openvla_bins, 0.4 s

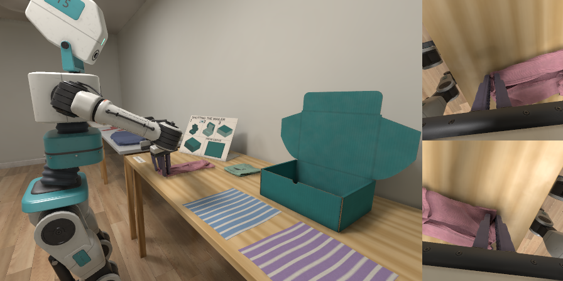R -234 171 1122, 0 92 38, -75 25 -61, 13. L -295 155 1198, 18 98 12, 89 -21 41, 11. Base. Camera 405, 0 -98 -20

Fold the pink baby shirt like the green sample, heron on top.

131 128 130 127 128 128 12 131 128 129 128 128 128 12 128 128 128
